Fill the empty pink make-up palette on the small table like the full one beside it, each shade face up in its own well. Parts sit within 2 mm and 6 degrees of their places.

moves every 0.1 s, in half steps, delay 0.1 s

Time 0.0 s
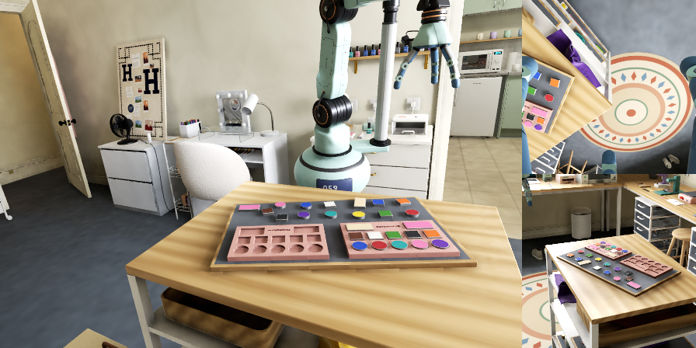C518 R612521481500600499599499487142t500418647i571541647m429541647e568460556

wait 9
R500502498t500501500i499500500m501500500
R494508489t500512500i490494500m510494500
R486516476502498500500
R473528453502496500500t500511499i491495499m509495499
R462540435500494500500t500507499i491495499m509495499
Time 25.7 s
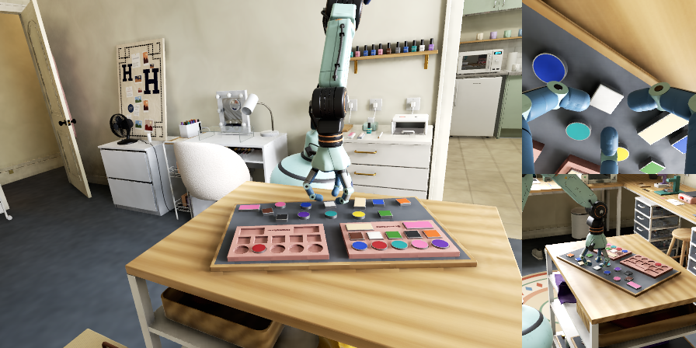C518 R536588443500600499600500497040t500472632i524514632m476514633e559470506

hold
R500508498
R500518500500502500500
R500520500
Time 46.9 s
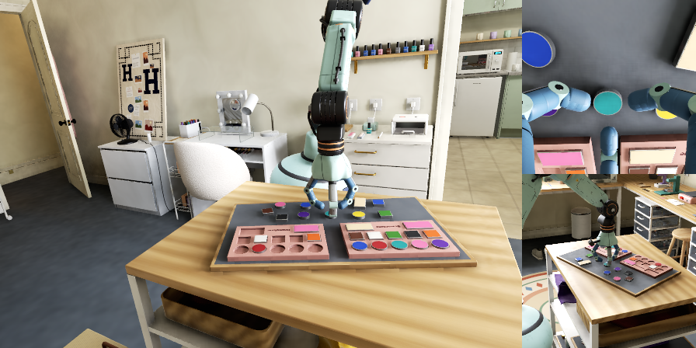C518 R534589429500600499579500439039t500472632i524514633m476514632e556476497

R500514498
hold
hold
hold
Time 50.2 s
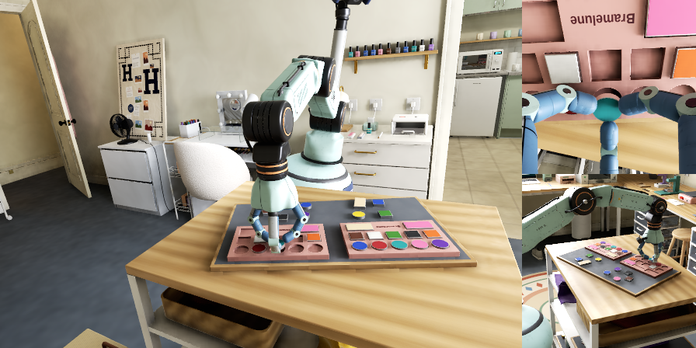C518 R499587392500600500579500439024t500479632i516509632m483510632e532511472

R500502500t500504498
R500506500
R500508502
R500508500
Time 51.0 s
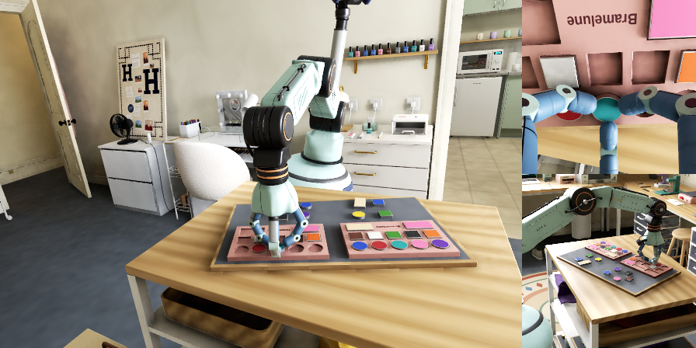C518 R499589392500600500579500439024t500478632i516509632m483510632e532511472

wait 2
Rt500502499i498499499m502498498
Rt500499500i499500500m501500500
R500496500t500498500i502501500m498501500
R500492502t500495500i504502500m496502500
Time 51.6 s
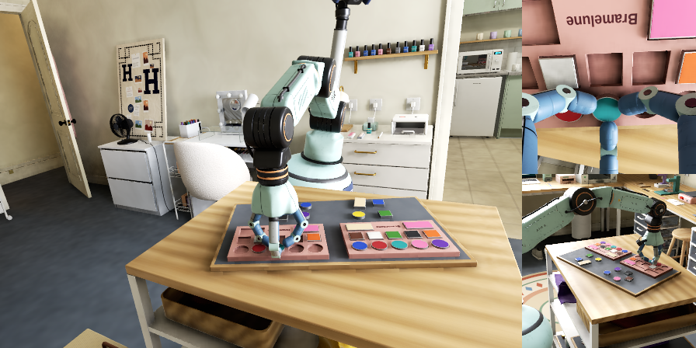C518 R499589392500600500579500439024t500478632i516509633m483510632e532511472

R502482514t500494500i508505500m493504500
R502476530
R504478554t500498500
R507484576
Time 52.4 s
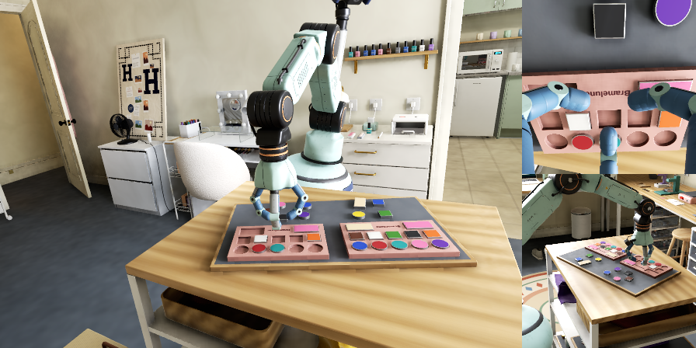C518 R501584413500600499579500439040t500472632i524514633m476513632e538489485

R509508592
R509510592
R507510590
R508512582
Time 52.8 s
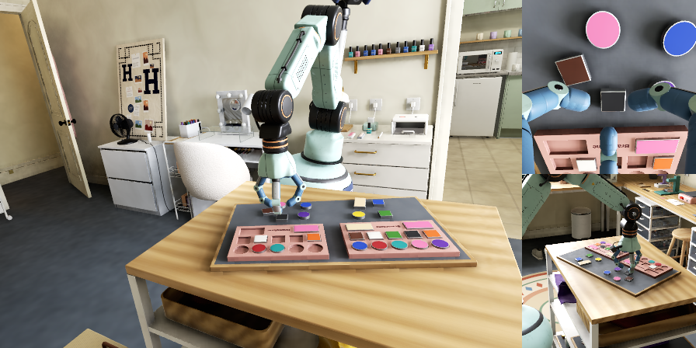C518 R502585434500600499579500439040t500472632i524514633m476513632e542477497

R507510562
R504508538
R501504518
hold
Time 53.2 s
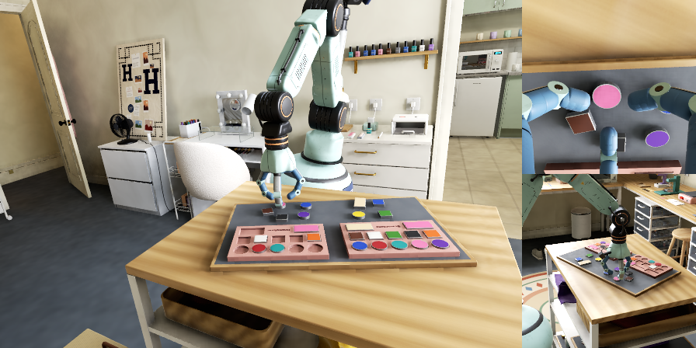C518 R503588447500600499579500439040t500472632i524514633m476513632e544472504

hold
hold
R500510500
R500518500
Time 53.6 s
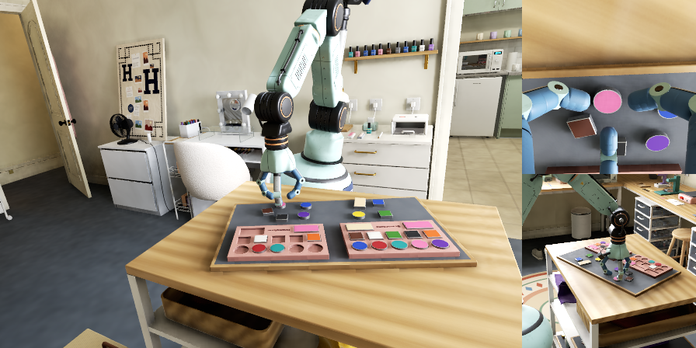C518 R503588448500600500579500439040t500472632i524514633m476513632e544472504

R500518498
R500512500
R500506500
hold
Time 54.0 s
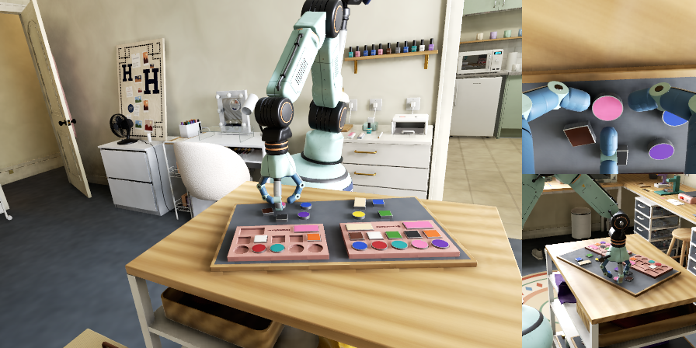C518 R503591448500600500579500439040t500472632i524514633m476513632e543473502

hold
hold
Rt500506500i491495500m504498500
hold
Ri496497500m504498500
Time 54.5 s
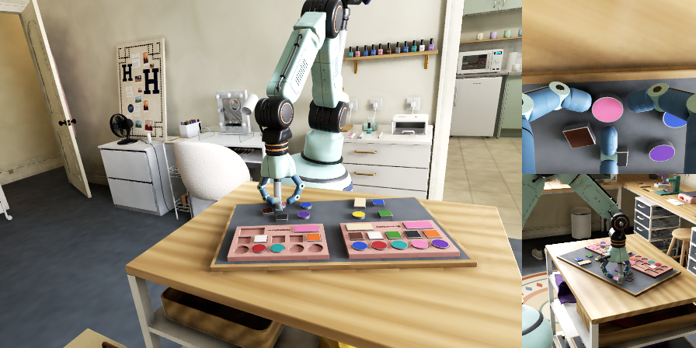C518 R503591448500600500579500439031t500476633i519511633m478512632e543473502

Rt500503500i497498500m504498500
Rt500498500m504498500
Rm504498500
Rt500500499i498499498m501499499
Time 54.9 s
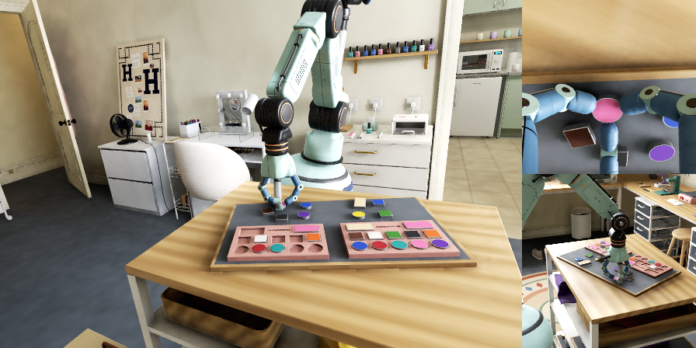C518 R503591448500600500579500439026t500477633i517510633m482510632e543473502

Rt500503499i496498497m503499498
hold
Rt500504499i496497498m503498498
R500498500i495497498m504497498
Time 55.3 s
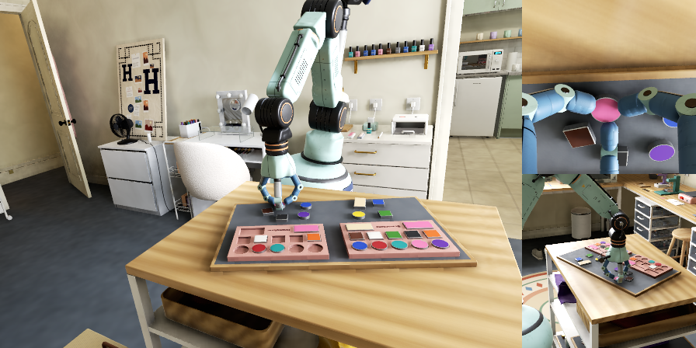C518 R503591448500600500579500439024t500477632i516509632m483510632e543473502

R500488500
R501478494t500504498
R501472482
R504474457
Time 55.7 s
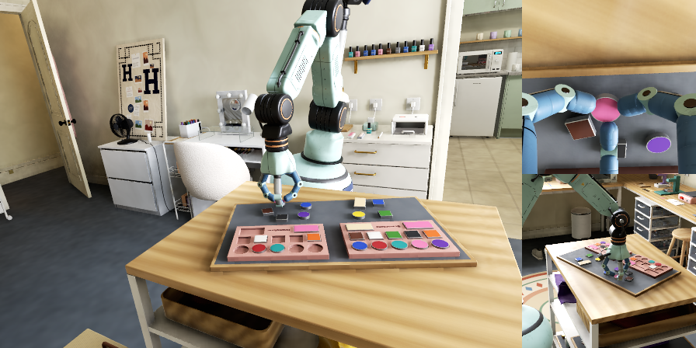C518 R503588447500600500579500439024t500477633i515509632m483510632e544473503

R506480432
R506488416
R507494408
R508498406
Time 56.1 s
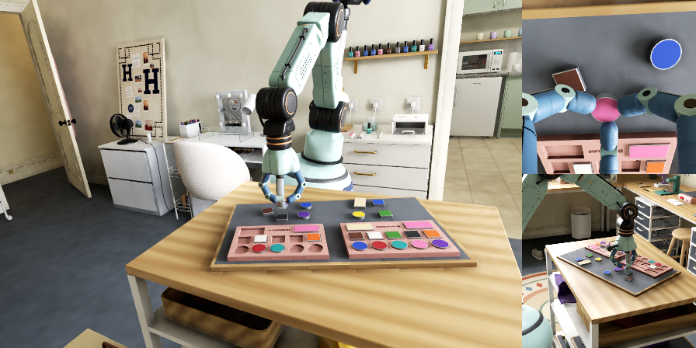C518 R505584432500600500579500439024t500477633i515509632m483510632e543476498

R508500406i495497497m505497497
R506502404t500505497i494497496
R506506404i494496496m506497496
R507508408t500506497i493496496m506496496
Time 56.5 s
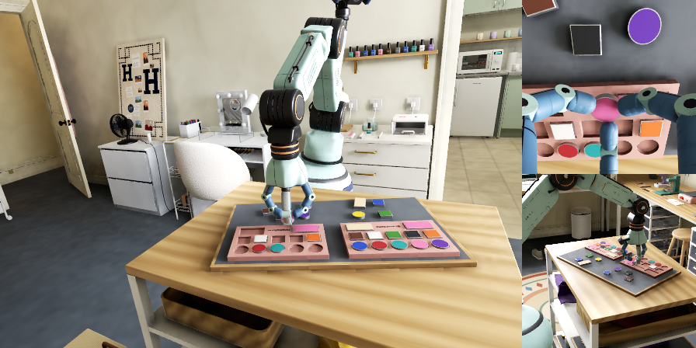C518 R507584411500600500579500439024t500478632i515509632m483510632e541487486

R507510410
R505510426
R505510449
R502506471
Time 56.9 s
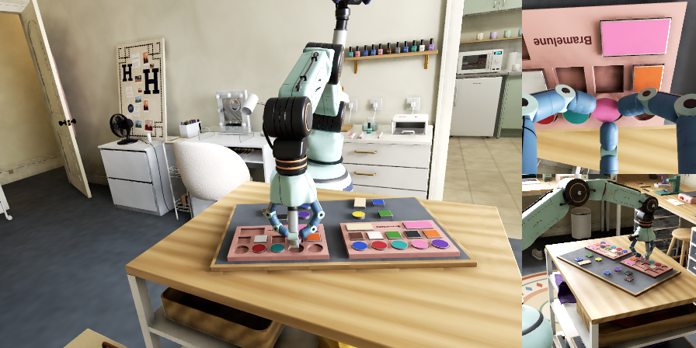C518 R508586394500600500579500439024t500478632i515509632m483510632e538503474

hold
R500500498
hold
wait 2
R500504502
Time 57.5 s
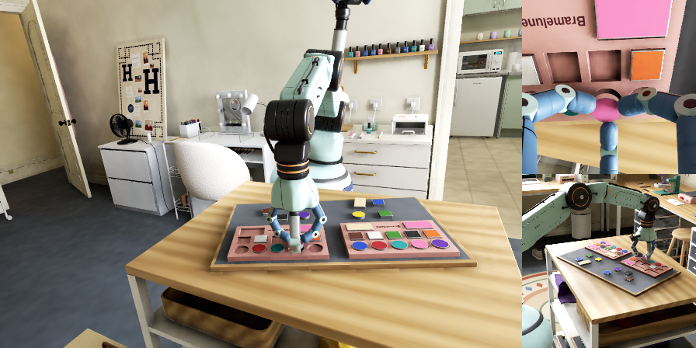C518 R509587392500600500579500439024t500478632i515509632m483510632e537507472

R502508502
R502508502
R500508502
R500508500
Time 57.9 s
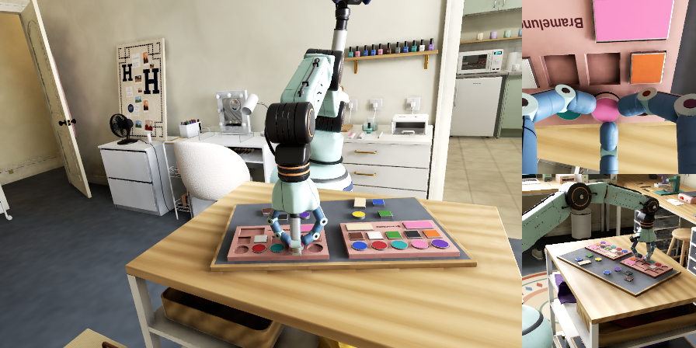C518 R509588392500600500579500439024t500478632i515509632m483510632e537507472

R500506500
hold
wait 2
Rt500503498i497498498m503498498
Rt500501500i499500500m501500500
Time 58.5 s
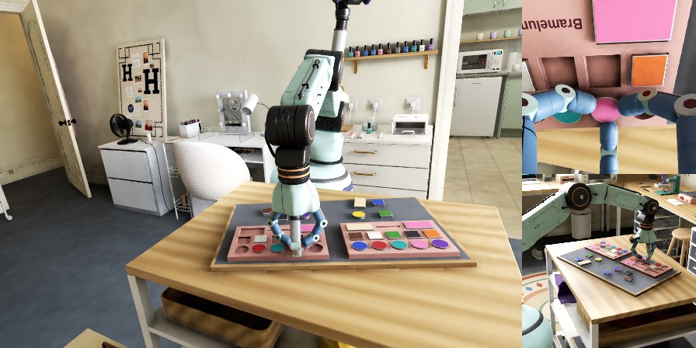C518 R509589392500600500579500439024t500478632i515509632m483510632e537507472

R500496500t500498500i502501500m498501500
R500492502t500495500i504502500m496502500
R502484514t500493500i509505500m493504500
R507476531t500496500
